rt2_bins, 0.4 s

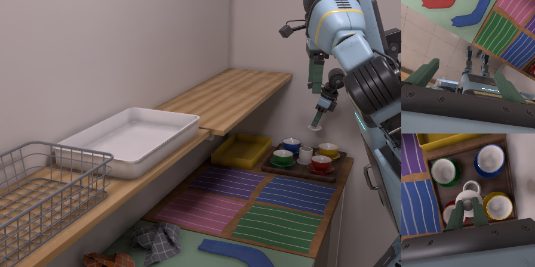R 216 -570 197, 33 -9 -94, -28 -96 -1, 18. L 313 189 542, 0 0 -100, 0 -100 0, 110. Base. Camera 451 1475 842, 11 -94 -33, -99 -12 0

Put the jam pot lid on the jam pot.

0 118 128 85 128 128 128 223 128 128 128 128 128 128 0 128 128 128
